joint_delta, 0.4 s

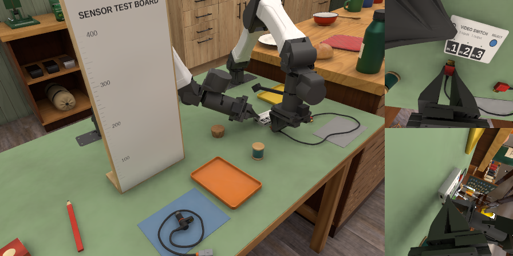R joints 51 28 126 -41 89 60, 355 129 27, 56 72 -40, -17 58 80, 0. L joints 20 40 76 63 87 18, 431 140 13, 1 -7 -100, 4 100 -7, 19. Camera 917 -467 525, -71 43 -55, 56 83 -7

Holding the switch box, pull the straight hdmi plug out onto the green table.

L500510483507500500490
